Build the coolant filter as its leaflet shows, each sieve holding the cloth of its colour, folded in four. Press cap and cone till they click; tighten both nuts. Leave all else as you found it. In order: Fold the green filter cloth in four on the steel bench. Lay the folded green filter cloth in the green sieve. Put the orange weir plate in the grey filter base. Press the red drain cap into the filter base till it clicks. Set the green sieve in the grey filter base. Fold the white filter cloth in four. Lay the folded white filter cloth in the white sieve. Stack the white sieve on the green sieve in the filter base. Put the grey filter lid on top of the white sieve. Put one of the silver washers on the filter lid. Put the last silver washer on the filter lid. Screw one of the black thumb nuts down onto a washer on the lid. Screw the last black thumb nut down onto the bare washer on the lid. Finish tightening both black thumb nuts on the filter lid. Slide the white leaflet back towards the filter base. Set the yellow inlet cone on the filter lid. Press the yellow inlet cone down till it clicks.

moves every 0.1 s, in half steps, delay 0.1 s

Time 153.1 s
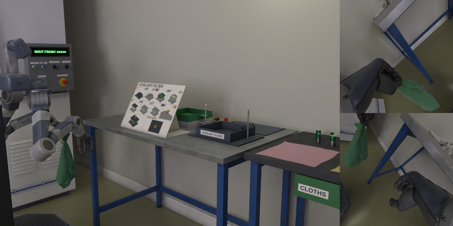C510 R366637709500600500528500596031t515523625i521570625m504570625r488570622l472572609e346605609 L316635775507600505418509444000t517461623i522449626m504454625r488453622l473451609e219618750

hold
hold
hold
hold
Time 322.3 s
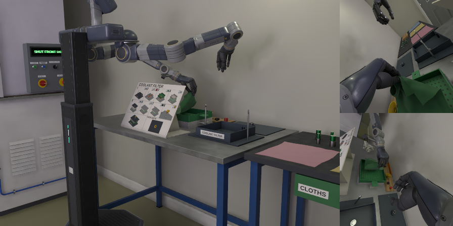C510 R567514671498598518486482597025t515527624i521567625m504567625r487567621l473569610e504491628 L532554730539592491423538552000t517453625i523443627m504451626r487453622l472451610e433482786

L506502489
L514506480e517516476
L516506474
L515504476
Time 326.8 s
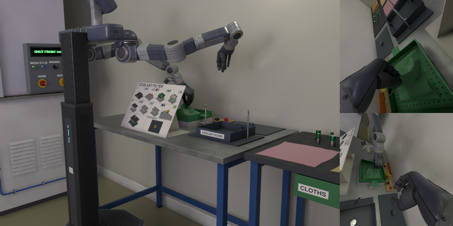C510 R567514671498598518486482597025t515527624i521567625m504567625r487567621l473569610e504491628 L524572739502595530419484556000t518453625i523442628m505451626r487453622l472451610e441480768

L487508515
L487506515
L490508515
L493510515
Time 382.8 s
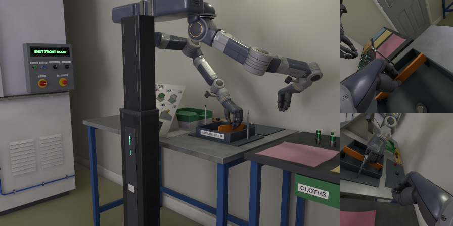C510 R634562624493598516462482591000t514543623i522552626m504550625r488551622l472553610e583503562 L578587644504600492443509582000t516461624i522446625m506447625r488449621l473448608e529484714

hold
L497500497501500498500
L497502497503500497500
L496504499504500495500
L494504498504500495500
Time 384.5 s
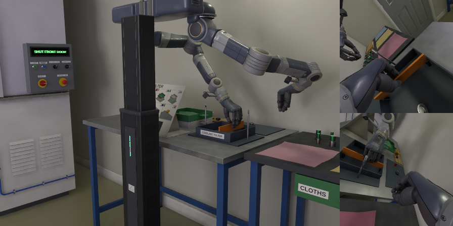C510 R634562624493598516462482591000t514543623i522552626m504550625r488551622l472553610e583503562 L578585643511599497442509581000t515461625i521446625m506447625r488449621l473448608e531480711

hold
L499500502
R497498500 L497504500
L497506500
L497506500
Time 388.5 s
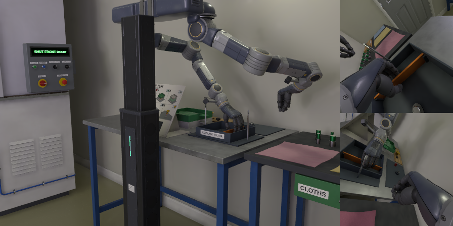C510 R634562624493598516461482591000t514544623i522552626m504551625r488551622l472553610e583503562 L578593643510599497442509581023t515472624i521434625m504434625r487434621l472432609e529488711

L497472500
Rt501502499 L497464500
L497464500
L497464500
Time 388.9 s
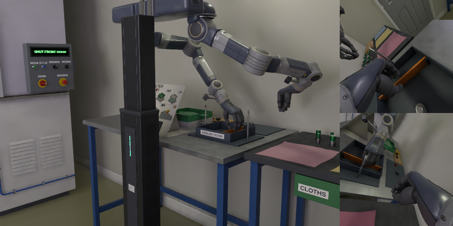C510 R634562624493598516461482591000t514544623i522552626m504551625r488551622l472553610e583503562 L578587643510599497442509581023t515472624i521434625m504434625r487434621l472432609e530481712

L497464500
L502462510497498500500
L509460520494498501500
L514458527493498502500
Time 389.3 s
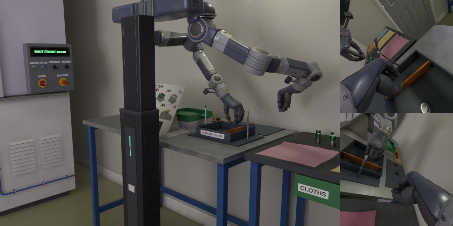C510 R634562624492598516462482591000t514543623i522552626m504551625r488551622l472553610e583503562 L579580645510599496441510581023t515472624i521434625m504434625r487434621l472432609e530476713

L514458527493496502500
L514458527493496502500
L513460526493498502500
L509472518
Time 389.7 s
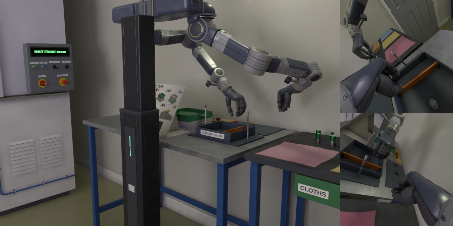C510 R634562624493598516461482591000t514543623i522552626m504551625r488551622l472553610e583503562 L582570651509599491440513579023t515472624i521434625m504434625r487434621l472432609e527471720

L502488507497500500500
hold
hold
L503498528500492500500
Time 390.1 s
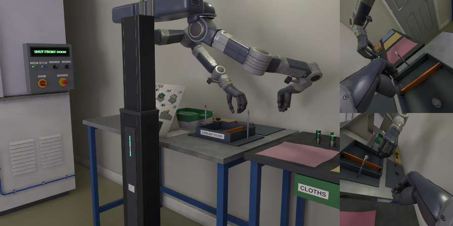C510 R634562624493598516462482591000t514543623i522552626m504551625r488551622l472553610e583503562 L584568652508599489439514578023t515472624i521434625m504434625r487434621l472432609e526470722

L511498556502484501500
L515496567502480501500
L515496567502480501500
L514498565502480501500
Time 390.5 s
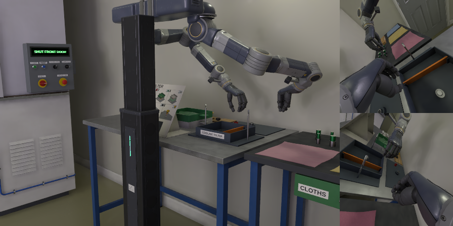C510 R634562624493598516462482591000t514543623i522552626m504551625r488551622l472553610e583503562 L587568664509599490430513571023t515472624i521434625m504434625r487434621l472432609e523468726

L514498565502482501500
L514496565502482501500
L515496564500482500500
L515496567500480500500
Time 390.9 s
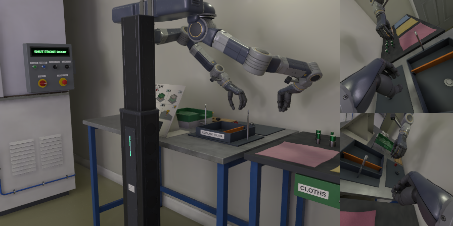C510 R634562624493598516461482591000t514543623i522552626m504551625r488551622l472553610e583503562 L591567678509599493421512560023t515472624i521434625m504434625r487434621l472432609e520466730

L514496565502480501500
L514496565503482500500e492498509
L513498560502482501500e492504509
L507498536
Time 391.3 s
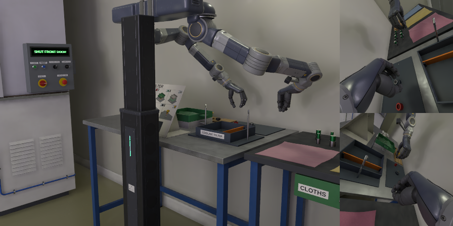C510 R634562624493598516461482591000t514543623i522552626m504551625r488551622l472553610e583503562 L595567694509599495412510546023t515472624i521434625m504434625r487434621l472432609e517466734

hold
L497498500501500498500
hold
Rt501503500
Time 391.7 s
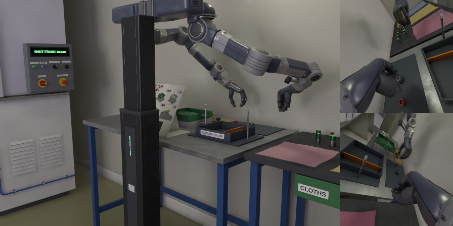C510 R634562624493598516461482591000t514543623i522552626m504551625r488551622l472553610e583504562 L595567696509599495411510545023t515472624i521434625m504434625r487434621l472432609e516466735

hold
Ri500497499 Lt500504501i499494501m500504498
Lt500516503i498481503m500516486r501511493l501505499
Lt500530501i496469501m501523467r502522476l505520488
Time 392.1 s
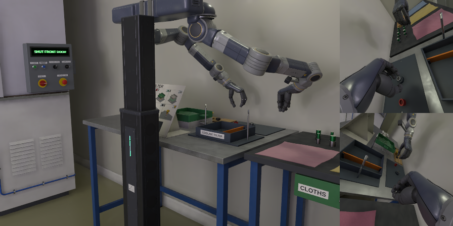C510 R634562624493598516461482591000t514544624i522552626m504551625r488551622l472553610e583504562 L595567696509599495412510545025t515474625i521431626m504436624r487434621l472432609e516466735

Lt500534498i495468497m502518456r502525457l507530469
Lt501526496i496479495r502513457l505523458
Lr502503471l501509464
Lm500500495r500500490l500499481
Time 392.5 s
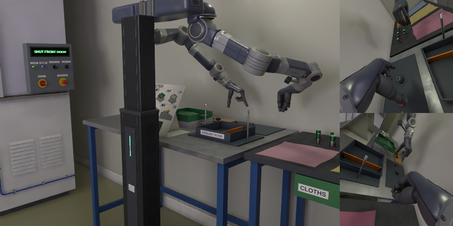C510 R634562624493598516461482591000t514544624i522552626m504551625r488551622l472553610e583504562 L595567696509599495412510545068t515511623i515399625m506458578r490460572l479463567e516466735

Lm500499496r500500498l500499495
Lr499500497l501499497
Rt500498500i499503501m501498499
Rt500482503i499520503m501491488r501494495l501498499 Lr500500498l500500498
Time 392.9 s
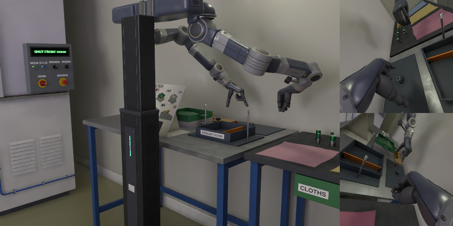C510 R634562624493598516461482591000t514544624i522553626m504551625r488551622l472553610e583504562 L595567696509599495412510545070t515512623i515399625m506457574r490460567l479461560e516466735

Rt499469504i498538502m502487469r503484476l507488488 Lr500500499
Rt497452500i498546498m502491459r503485456l510482469
Rt501463498i496531496m501500466r501496457l506488456
Rt501472495i495518495m500505480r499506470l500500465
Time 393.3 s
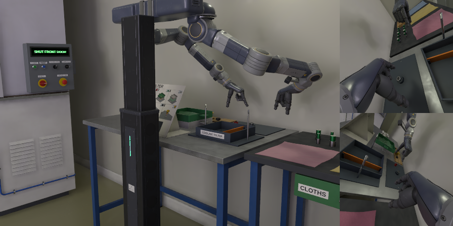C510 R634562624493598516462482591045t513506627i520594628m506538589r491534587l481537589e583504562 L595567696509599495412510545070t515513623i515399625m506457574r490460566l478461559e516466735

Rt502488497r499505487l499503482
Rm500502496l500501495
Rm500501498r500500498l500500498
hold
hold
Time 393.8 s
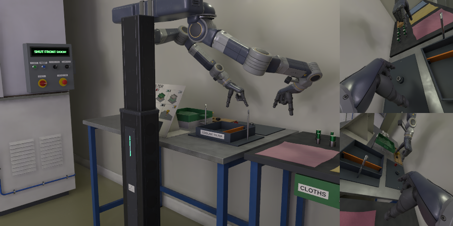C510 R634562624493598516461482591070t515488623i516604624m506543574r490540566l479538561e583504562 L595567696509599495412510545070t516513623i515399625m506457574r490460566l478461559e516466735

Rl500500499
Rl500500499
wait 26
L497510510510502498500t500490501i500504500
L497520523518504494500t500483501i500511500
L499524527521506494500t500484501
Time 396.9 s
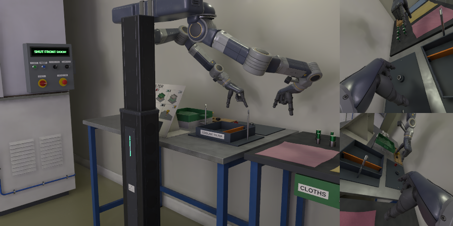C510 R634562624493598516461482591070t515488623i516604624m506543574r490540566l479539560e583504562 L595568698511599500412509547063t516507624i515402626m506457574r490460566l478461559e517466734

L499526527521506494500t500487500i500506499
L497526526522506492500t499486500i499508499
L496524527522506492500t499486500i499512500
L496524527523506493500t500495500i500512500
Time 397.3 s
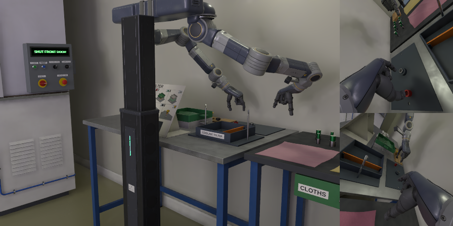C510 R634562624493598516462482591070t515488623i516604624m506543574r490540566l479539560e583504562 L596574704516598515415506552038t515489624i515414625m506457574r490460566l478461559e518467732

L497526526523506493500t500497500i500505500
L497526526521506494500t500498500i500505500e505520494
L497526526519506495500t500498500i500503500e501528498
L499524520514504496500i501505500
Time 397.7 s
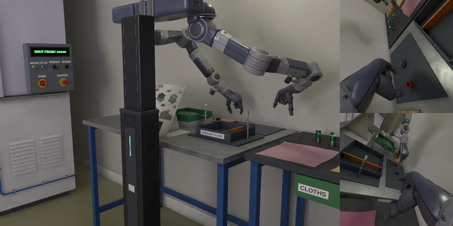C510 R634562624493598516462482591070t515488623i516604624m506543574r490540566l479539560e583503562 L596580711522593530417501556028t515483624i515423625m506457574r490460566l478461559e520470730

L502520510t501485498i502517497m500500498r500500498l501499498
L503518505t500495499i500506499m500499500r500500499l501500500
L502520504t500501500i499496500
L502520504m500500501r500500501l500500501
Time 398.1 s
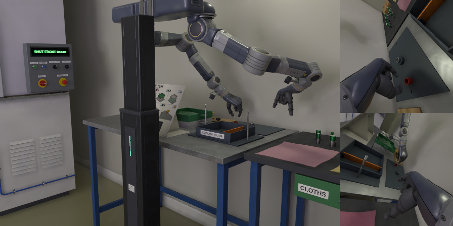C510 R634562624493598516461482591070t515488623i516604624m506543574r490540566l479539560e583503562 L597585713523591534418499558015t515475623i516434624m506456573r490460565l479461559e520476730

L502518504
hold
L497502500
hold
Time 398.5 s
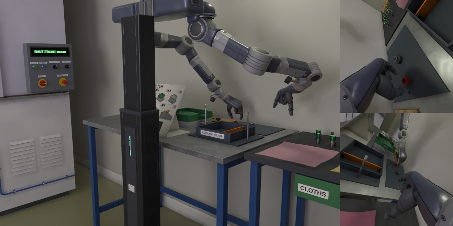C510 R634562624493598516462482591070t515488623i516604624m506543574r490540566l479539560e583503562 L598588714523591534418500558025t515481624i515425625m506457574r490460566l479461559e519480730

hold
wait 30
L496506502
L493516502
L493520502
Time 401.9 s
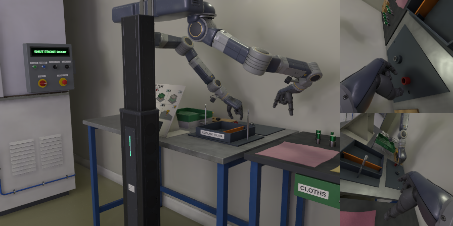C510 R634562624493598516461482591070t515488623i516604624m506543574r490540566l479539560e583503562 L598590714523591534418500558025t515481624i515425625m506457574r490460566l479461559e519481730

L494520501
L496518502
L497514500
L497512500
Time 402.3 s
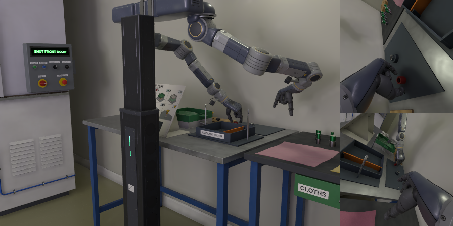C510 R634562624493598516461482591070t515488623i516604624m506543574r490540566l479539560e583503562 L597594715523591534418500558025t515481624i515425625m506457574r490460566l479461559e518486730

L496510499
L496506499
hold
hold
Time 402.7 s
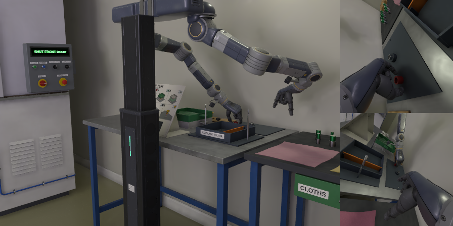C510 R634562624493598516462482591070t515488623i516604624m506543574r490540566l479539560e583503562 L597596714523591534418500557025t515481624i515425625m506457574r490460566l479461559e517489730

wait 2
Lt500497500i500502500
Lt500495500i500504500
Li500504500
Lt500496500i500504500
Lt500497500i500504500
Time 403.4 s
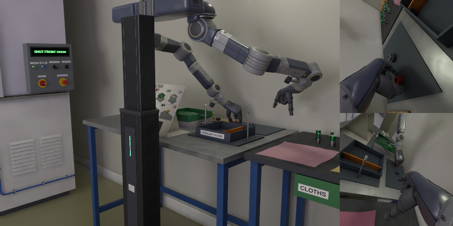C510 R634562624493598516461482591070t515488623i516604624m506543574r490540566l479539560e583503562 L597596714523591534418500558019t515477624i515428625m506457574r490460566l479461559e517489730

Lt500497500i500504500
Lt500497500i500504500
Lt500497500i500504500
Lt500497500i500504500
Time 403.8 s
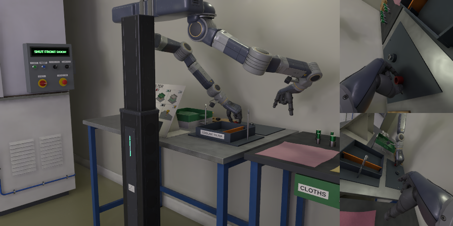C510 R634562624493598516461482591070t515488623i516604624m506543574r490540566l479539560e583503562 L597596714523591534418500558014t515473624i515432625m506457574r490460566l479461559e517489730

Lt500497500i500504500
Lt499496500i500505500
Lt500497499i500504499
Lt501492498i502509498m500500498r500500497l500500498
Lt502486496i503513496m500500497
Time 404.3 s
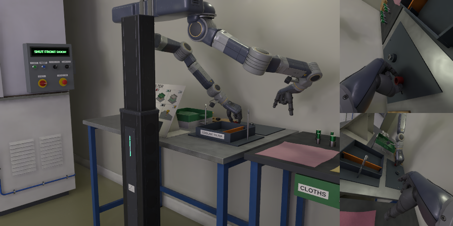C510 R634562624493598516461482591070t515488623i516604624m506543574r490540566l479539560e583503562 L597596714523591534418500558011t515472625i515435626m506457574r490460566l479461559e517489730

Li502513496m500500497r500500497l501500497
Lt501485496i501514496m500500497r500500497
Lm500500497r500500497l501499498
Lm500500497r500500497l500500498
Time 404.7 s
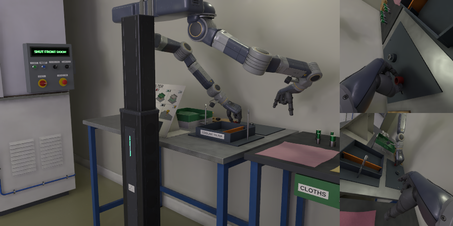C510 R634562624493598516461482591070t515488623i516604624m506543574r490540566l479539560e583503562 L597596714523591534418500558009t515471624i516437625m506457571r490460563l479461556e517489730

Lm500500497r500500497l500500498
hold
L497494500t502485496m500500497r500499497l500499498
L497488500
L497482500m500500497l500499498
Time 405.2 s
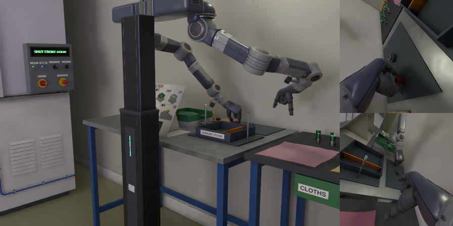C510 R634562624493598516461482591070t515488623i516604624m506543574r490540566l479539560e583503562 L597596714523591534418500558009t515471624i515436626m507456567r490460559l479460554e517489730

L497480500
L497480500m500499498r500499499l500499499
L497480500
L497484500
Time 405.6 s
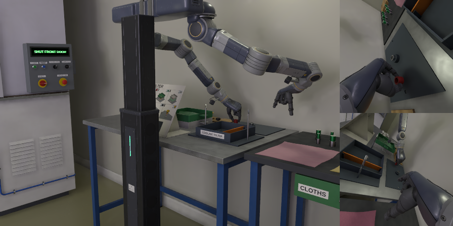C510 R634562624493598516462482591070t515488623i516604624m506543574r490540566l479539560e583503562 L597592714523591534418500558009t515470624i515436626m507456564r490459557l478459552e518485731

L497492500t501486496r499499499
hold
hold
hold
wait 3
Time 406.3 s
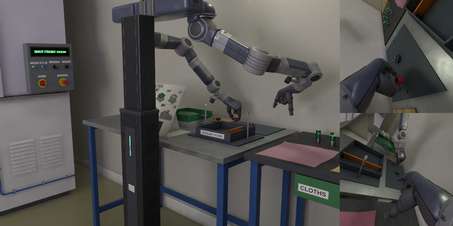C510 R634562624493598516461482591070t515488623i516604624m506543574r490540566l479539560e583503562 L597590714523591534418500558009t515470624i515436626m507455563r490458556l478458551e518483731

hold
L497498500
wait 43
R494482511510500503500t500506502i499498501 L497476495487494500500
R491468521519498508500t500515501i499489501 L496452489474488500500
R490462525520496511500t500515501i499488501 L495444491472486500500
R493462525520498511500t500511500i500488500 L493448489470488502500
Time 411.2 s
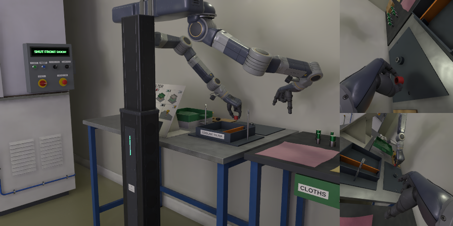C510 R633558627489596525462473588057t515498625i515597626m506543574r490540566l479539560e584504563 L597584713521595524415506552009t515470624i515436626m507455563r490458556l478458551e515478735

R493464525521498512500t500509500i500489500 L496448489470488502500
R491466524521498512500t500512500i500489500 L496446489472488500500
R491464524522498510500t500501500i500499500e510502513 L496446489472486500500
R491464524522498510500t501512499i501489499m500500499r500500499l500501499 L493448489472486500500
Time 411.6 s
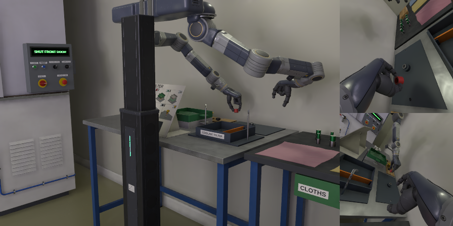C510 R632551632481591537463458583040t515509625i515584626m506543574r490540566l479539560e585506566 L596574710519598507411515543009t515470624i515436626m507455563r490458556l478458551e511474740

R491464524520496511500t500501500i500497500m500501500r500501500 L493448489472488500500
R490466525520496511500t500502500i500495500m500500501r500501500 L493450489470488502500
R483472527520498511500t500506499i501492499m499500500 L495458491470486502500
R477482525518498510500t501522496i502477495m500500497r500500497l500500498 L493466489470486502500
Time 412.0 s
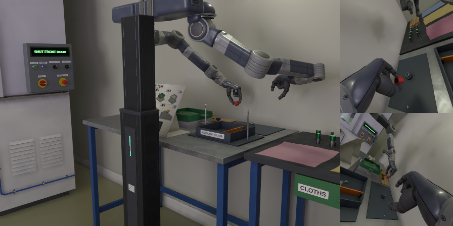C510 R630543638473582551465442574032t515514625i515578625m506544574r490541566l479539559e586507569 L596563707519597487407522530009t515470624i515436626m507455563r490458556l478458551e506470744

R474484525518498510500t500504500i500496500m500500499r500499500l500500501 L493470489470486502500
R473484527518498510500t500494500i499508501m500500501 L493470489469488500500
R474486525518498510500m500500502e494516511 L493470489469488500500
R476486527518498510500t500493501 L492470491470486499500
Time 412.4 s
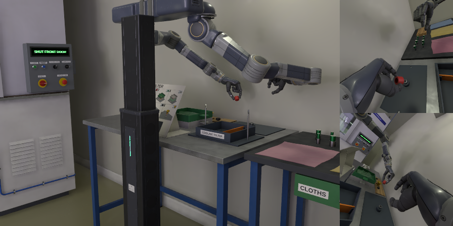C510 R625539644466572561469430565019t515522624i515570625m506544573r490540565l478539559e584512571 L595555703520592467404526514009t515470624i515436626m507455563r490458556l478458551e500472748

R476486527518498510500 L493470489470486499500
R473484527518498510500i500501500 L493472489470486502500
R473486527518498510500 L492472488470486502500
R474486525518498510500 L492470488469486500500
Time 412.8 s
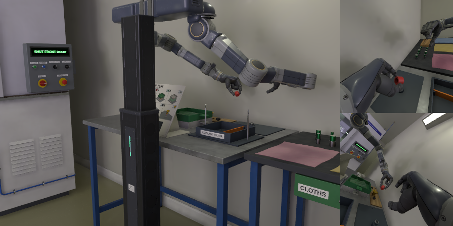C510 R620535651460560569473420554030t515515625i515577625m506544574r490540566l478539560e582516573 L594549701524583449404527498009t515470624i515436626m507455563r490458556l478458551e494475751

R474486525518498510500 L492470488469486500500
R474484528518498510500e493516515 L493470489470486502500
R474484528516498508500e494514513 L493472489470486502500
R474486525516498508500e490518518 L492472488470488499500
